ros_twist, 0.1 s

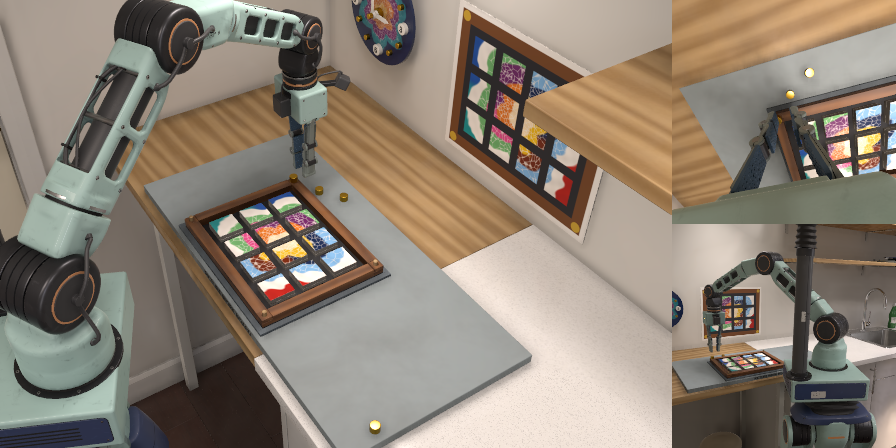R 415 473 93, 1 1 -100, 42 -91 0, 23. Base. Camera 305 -756 1000, 11 75 -65, 99 -14 0

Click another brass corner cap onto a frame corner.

twist: {linear: {x: 0.188, y: -0.085, z: 0.001}, angular: {x: 0.00, y: 0.00, z: 0.00}}
gripper: {position: 0.028}
cmd_vel: {linear: {x: 0.000, y: 0.000}, angular: {z: 0.00}}
